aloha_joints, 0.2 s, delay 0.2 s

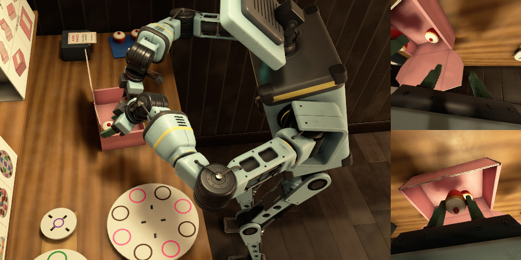R joints 106 19 -77 86 71 -92 54, 576 -55 1015, 27 5 -96, -19 98 0, 46. L joints 115 38 -86 103 63 -63 48, 617 113 1078, 63 -27 -73, 39 92 0, 66. Torso joints 448. Base. Camera 479 1030 2092, -10 -66 -74, -100 6 7
[2.000, 0.666, -1.507, 1.800, 1.093, -1.106, 0.843, 0.60, 1.850, 0.325, -1.340, 1.509, 1.238, -1.608, 0.948, 0.42, 0.448, 0.000, 0.000, 0.000]

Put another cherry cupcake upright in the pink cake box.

[1.999, 0.665, -1.508, 1.800, 1.092, -1.105, 0.844, 0.60, 1.858, 0.231, -1.354, 1.434, 1.221, -1.597, 0.961, 0.41, 0.448, 0.000, 0.000, 0.000]
